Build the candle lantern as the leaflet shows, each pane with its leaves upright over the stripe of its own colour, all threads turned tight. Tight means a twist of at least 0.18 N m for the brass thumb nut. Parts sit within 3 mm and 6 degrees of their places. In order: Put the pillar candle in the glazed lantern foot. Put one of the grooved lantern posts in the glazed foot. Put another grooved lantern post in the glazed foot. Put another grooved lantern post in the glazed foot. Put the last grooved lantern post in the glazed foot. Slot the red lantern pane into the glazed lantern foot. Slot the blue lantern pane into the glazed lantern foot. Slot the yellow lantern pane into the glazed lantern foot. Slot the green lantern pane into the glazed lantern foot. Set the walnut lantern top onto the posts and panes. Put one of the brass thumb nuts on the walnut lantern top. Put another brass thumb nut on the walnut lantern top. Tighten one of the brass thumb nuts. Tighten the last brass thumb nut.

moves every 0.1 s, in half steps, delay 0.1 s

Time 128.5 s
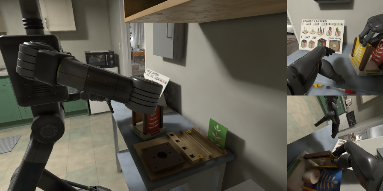C520 R491591472532589533444489582000t515541625i524553626m506555625r490543556l478542551e500536362 L458603493564571472437528428096t515512623i521394624m504394625r487393622l472396602e333582483

Rt501505498i499497499m500498499
Rt500499500i500501500m500501500
R499500498498500501500t500499500i501501500m500501500
Rt500499500i500502500m500502500
R500500500t500498500i500502500m500503500
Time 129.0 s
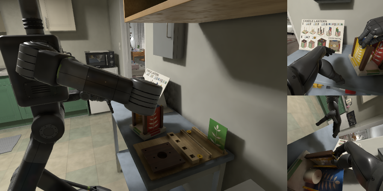C520 R491592472532589533444489582002t514539625i524555626m506556625r490543556l478542551e500537362 L458603493564571472437528428096t515512623i521394624m504394625r487393622l472396602e333582483

Rt501494500i500506500m500506500r500499501l500499501
Rt501493500i500507500m500506500r500500503
Ri500505500m500503500r500499504l501498505
Rr500499503l501499504
Rr500497504
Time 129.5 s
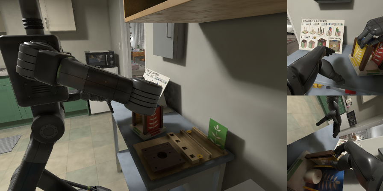C520 R491592472531589533444489582015t515532625i524562626m506562625r490542559l478540554e500537362 L458603493564571472437528428096t515512623i521394624m504394625r487393622l472396602e333582483

Rr500498504l501499503
hold
R500498500r500500502l500499503
Rr500500502
Rr500500502
Rl500501501
hold
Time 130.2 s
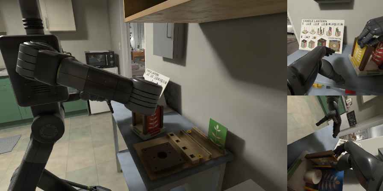C520 R491592472531589533444489582016t515531625i524562626m506562625r490540566l478539559e500537362 L458603493564571472437528428096t515512623i521394624m504394625r487393622l472396602e333582483

hold
R500476500
R502452499t500498500i499502500m500502500
R505426497500502500500
R510418494501506502500
R526438485503514505500
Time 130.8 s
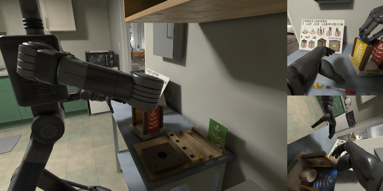C520 R491584472532589533445489583018t515530625i524563626m506563625r490540566l478539560e501533361 L458603493564571472437528428096t515512623i521394624m504394625r487393622l472396602e333582483

R545470475503522510500
R572492460503534514500
R592498451505544518500
R607500441506552519500e484498443
R612498438507556521500
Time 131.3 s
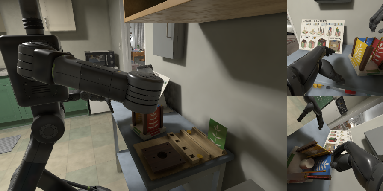C520 R507576463530591527472481594019t515530625i523564626m506564625r490540566l478539560e500530352 L458603493564571472437528428096t515512623i521394624m504394625r487393622l472396602e333582483

R616498437507558521500
R616500437505558522500
R618498436505558522500
R618498436507558521500
R620498435507560521500
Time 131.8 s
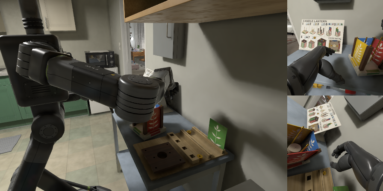C520 R534576448524595520520476595019t515530625i523564626m506564625r490540566l478539560e496530341 L458603493564571472437528428096t515512623i521394624m504394625r487393622l472396602e333581483

R618498436507560521500e503492501
R618498436505558522500
R618498436505558520500
R614498438506556519500
R609498441506554519500
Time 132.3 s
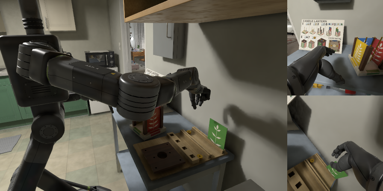C520 R564576431513598515569480570019t515530625i523564626m506564625r490540566l478539560e497529342 L458603492564571472437528428096t515512623i521394624m504394625r487393622l472396602e333582483

R594512450504548516500
R576528460502540512500
R552550473502526508500
R531558485500516504500
R513542495
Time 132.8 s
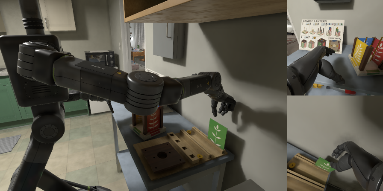C520 R586581418505598517592489538019t515530625i523564626m506564625r490540566l478539560e500531352 L458603493564571472437528428096t515512623i521394624m504394625r487393622l472396602e333582483

R503514501500502500500
hold
R497498502
hold
hold
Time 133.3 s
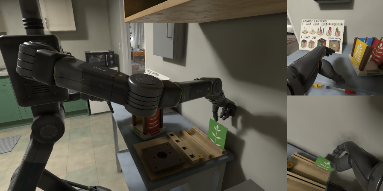C520 R588587418504598517593490535019t515530625i523564626m506564625r490540566l478539560e500533355 L458603493564571472437528428096t515512623i521394624m504394625r487393622l472396602e333582483

hold
R499498503
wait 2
R499504503
R497514504
R497530502
R498540501
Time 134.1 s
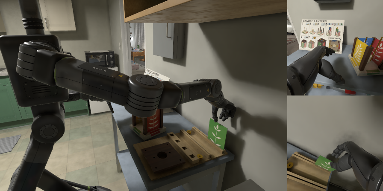C520 R587589418505598517593490535019t515530625i523564626m506564625r490540566l478539560e500534356 L458603493564571472437528428096t515512623i521394624m504394625r487393622l472396602e333581483

R498536501
R499524503e500504509
hold
R498500501
hold
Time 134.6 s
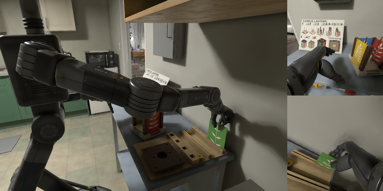C520 R587596418504599517593490535019t515530625i523564626m506564625r490540566l478539560e500536358 L458603493564571472437528428096t515512623i521394624m504394625r487393622l472396602e333581483

hold
hold
Rt500507500i500494500m500495500
hold
Rt500507500i500493500m500495500
Rt500506500i500493500m500495500
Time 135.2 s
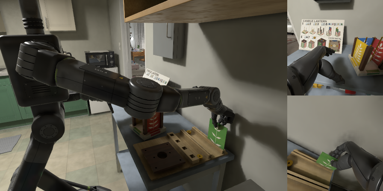C520 R587596418505599517593490535009t515535625i523559626m506560625r490540566l478539560e500536357 L458603493564571472437528428096t515512623i521394624m504394625r487393622l472396602e333581483

Rt500506500i500493500m500495500
Rt500506499i500494499m500495499
Rt500502499i500497499m500494500
Rt500507498i499494498m500498499
Rt501514495i498492497m500497497r500501498l501500498
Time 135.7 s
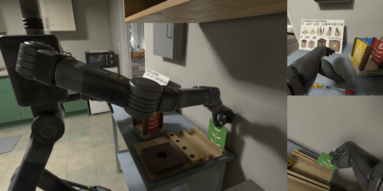C520 R587596418505599517593490535000t515538625i524553626m506553626r490540566l478539560e500536357 L458603493564571472437528428096t515512623i521394624m504394625r487393622l472396602e333581483

Rt502521492i497490496m500495496r500500497
Ri497489496m500493496r500500497l501500497
R501496502r500500497
R500486500m499493497r500500497l501500498
R498472501r500500497l500500498
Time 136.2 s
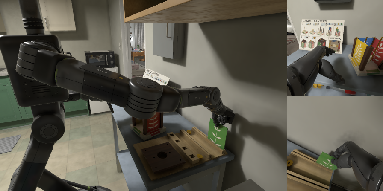C520 R587596418504599517593490535000t515540625i524553626m507554625r490540562l479539556e500536357 L458603493564571472437528428096t515512623i521394624m504394625r487393622l472396602e333581483

R498448501
R498424501r500500497l500500498
R500394500
R498376501r500501498l500501498
R493368504e507442484
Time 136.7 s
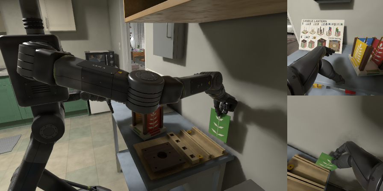C520 R588581418505599517593490535000t515540625i524552626m506554625r491540559l479539554e500531354 L458603493564571472437528428096t515512623i521394624m504394625r487393622l472396602e333581483

R484376504e505442484
R465396508500498500500r499501499l500501499
R444418515500496500500
R416446522500494500500
R395466529500492500500t503519493r500501499l500501499
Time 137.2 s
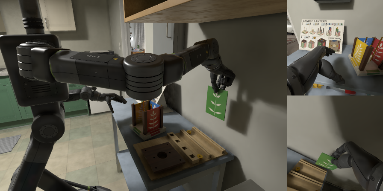C520 R579552420505598517593489536000t515540625i524552626m506554625r490541557l478541552e501519348 L458603493564571472437528428096t515512623i521394624m504394625r487393622l472396602e333581483

R378486532498490501500
R368496535499490503500
R363500538501490502500e484498468
R363500538501490502500e489496476
R365500537499490503500e495498491
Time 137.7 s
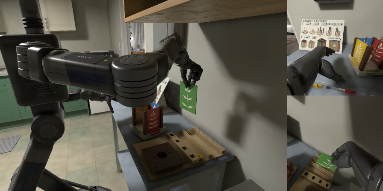C520 R547549428504598517590489543000t515540625i524552626m506554625r490542556l478542551e496518337 L458603493564571472437529428096t515512623i521394624m504394625r487393622l472396602e333581483

R367502537499490503500e500504500
R372500542501490502500e506502515
R378502548499492503500e516500532
R381500562498492501500e527500561
R385500573498490501500e532500583
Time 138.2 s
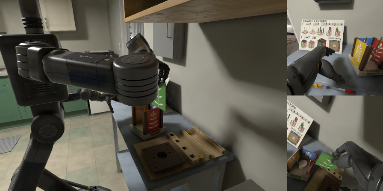C520 R515549438503598517586489550000t515540625i524552626m506554625r490542556l478542551e497518338 L458603492564571472437529428096t515512623i521394624m504394625r487393622l472396602e333581483

R398502580498490501500e532502599
R416504575501492502500e524502596
R440514556
R464522534500496500500
R484518513
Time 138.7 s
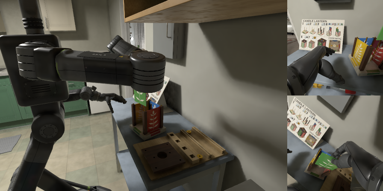C520 R493551455501598517583489555000t515540625i524552626m506554625r490542556l478542551e503519360 L458603493564571472437528428096t515512623i521394624m504394625r487393622l472396602e333581483

hold
hold
R500498500
hold
R500502500501502502500
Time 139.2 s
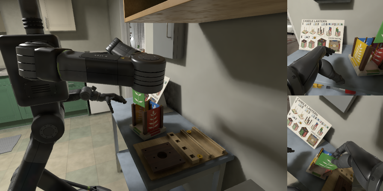C520 R492553456501599517582489556000t515540625i524552626m506554625r490542556l478542551e504520363 L458603493564571472437528428096t515512623i521394624m504394625r487393622l472396602e333581483

R502504499499506503500
R503506498500510504500
R502506499500510504500
R502506499501508502500t504519492r500501500
hold
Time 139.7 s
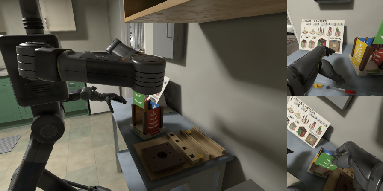C520 R492554456500598517586491550000t515540625i524552626m506554625r490542556l478542551e504521364 L458603493564571472437528428096t515512623i521394624m504394625r487393622l472396602e333581483

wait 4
R502500499
hold
hold
hold
R499500498
R499502498500498500500
R499506498
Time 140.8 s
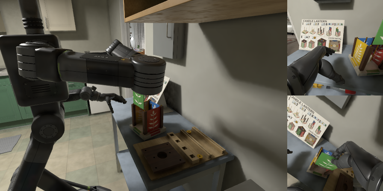C520 R492555456500598517586491550000t515540625i524552626m506554625r490543556l478542551e504522364 L458603493564571472437528428096t515512623i521394624m504394625r487393622l472396602e333581483

R500508500
R500512500
R500514500
R500512500
R502508499
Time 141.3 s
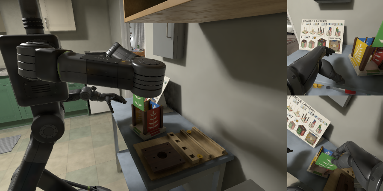C520 R492558456500598517586491550000t515540625i524552626m506554625r490543556l478542551e503523363 L458603493564571472437528428096t515512623i521394624m504394625r487393622l472396602e333581483

R502504499
hold
hold
R501504502
R501512502
R501524502
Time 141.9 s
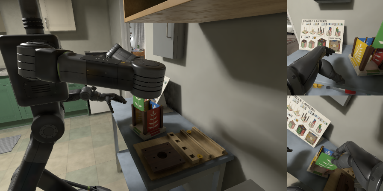C520 R492559456500598518586491550000t515540625i524552626m506554625r490543556l478542551e503524363 L458603493564571472437528428096t515512623i521394624m504394625r487393622l472396602e333581483

R500532500
R500542500
R500546500e495522496
R500538500e496514497
R502526499
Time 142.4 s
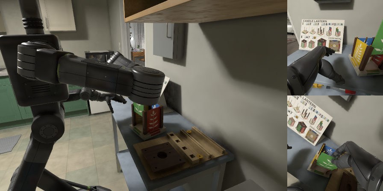C520 R492568456500598517586491550000t515540625i524552626m506554625r490543556l478542551e502530362 L458603493564571472437528428096t515512623i521394624m504394625r487393622l472396602e333581483

hold
hold
hold
R500504500
R500510500
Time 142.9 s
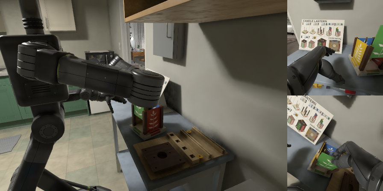C520 R492572456500598518586491550000t515540625i524552626m506554625r490543556l478542551e502531362 L458603493564571472437528428096t515512623i521394624m504394625r487393622l472396602e333581483

R500518500502502499500
R502526499
R502534499
R500540500
R500540500
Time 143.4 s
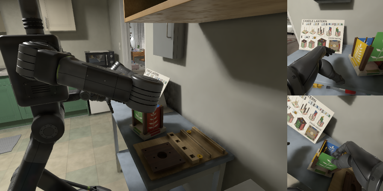C520 R492578456501598518586490549000t515540625i524552626m506554625r490543556l478542551e501534361 L458603493564571472437528428096t515512623i521394624m504394625r487393622l472396602e333581483

R500538500
R500530500
R500520500
R502508499
R502502499
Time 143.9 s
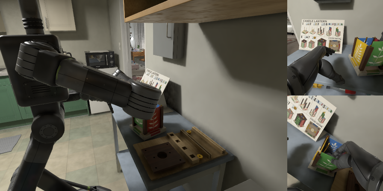C520 R492586456501598518586490549000t515540625i524552626m506554625r490543556l478542551e499540361 L458603493564571472437528428096t515512623i521394624m504394625r487393622l472396602e333581483

hold
hold
R500504500
R500510500e501498502
R500518500
R500522500500498500500
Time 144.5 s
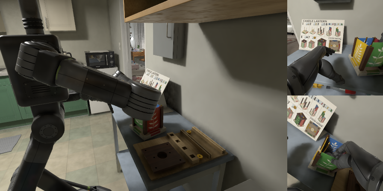C520 R492587456501598518586490549000t515540625i524552626m506554625r490543556l478542551e499540360 L458603493564571472437528428096t515512623i521394624m504394625r487393622l472396602e333581483

R500522500
R502516499t504514495i498491497m499494497
Rt501505499i499497499m500498499
Rt500499500i500501500m500501500
Rt500499500i500503501m500502500
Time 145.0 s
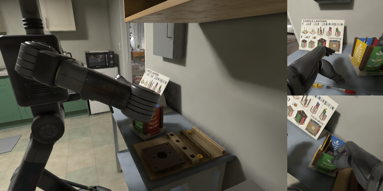C520 R492592456501598518586490550000t516540625i525553626m506554625r490543556l478542551e498542360 L458603493564571472437528428096t515512623i521394624m504394625r487393622l472396602e333581483

Rt500499499i500503500m500502500
Rt500498500i500504501m500502500
Rt500495500i499507500m500505500r500499501l500499501
Rt500494500i499507499m500507500r500500503l500500503
Rm500504500r500499504l500499504
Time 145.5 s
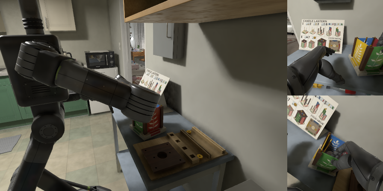C520 R492592456500598518586490550005t515537625i524557627m506557625r490543556l478542551e498542360 L458603493564571472437528428096t515512623i521394624m504394625r487393622l472396602e333581483

Ri500502499r500499503l501498506
Rr500497504
Rr500498504l500500502
Rr500498503l500500502
Rr500500502
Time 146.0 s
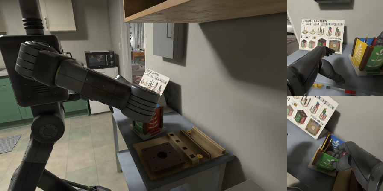C520 R492592456500598518586490550015t515532624i523562626m506562625r490540562l478540558e498542360 L458603493564571472437528428096t515512623i521394624m504394625r487393622l472396602e333581483

R500498500i500499500r500500502
hold
Rr500501501l501499501
Rr500501501
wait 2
R500466496499496498500t500495500i500505500m500505500
R500438484497490499500t500489500i500511500m500510500
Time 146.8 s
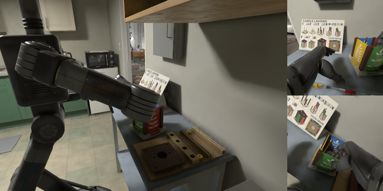C520 R492592456500598518586490550015t515532624i523561626m506562625r490540566l479539560e498542360 L458603493564571472437528428096t515512623i521394624m504394625r487393622l472396602e333581483

R501438453496468497500t500484500i500516500m500515500
R502460421493444495500t500482500i500517500m500517500e486430380
R508480404492430493500t500483500i500516500m500516500e467424358
R517492403493428495500e456418371
R528498418494432497500
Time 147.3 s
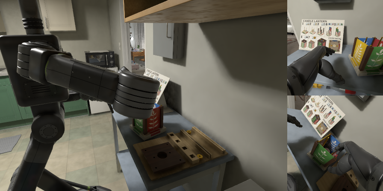C520 R493581439499599512559491580061t515509625i524585626m506585625r490540566l479539560e496528340 L458603493564571472437529428096t515512623i521394624m504394625r487393622l472396602e333581483

R538498440494442497500
R544498452494450497500
R546500456495452496500
R546500456495452496500
R544500455495452496500
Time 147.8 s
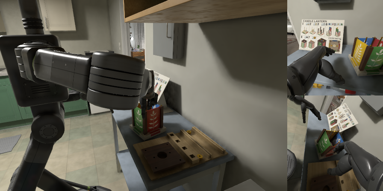C520 R503581424498600506514494599067t515505625i524588626m506587625r490540566l479539560e488515324 L458603493564571472437529428096t515512623i521394624m504394625r487393622l472396602e333581483

R542504456495450496500e495518496
R544522455494448497500e502528503
R544544455494450497500e509534516
R534574467496462497500e512534521
R521600479498474497500e511540524
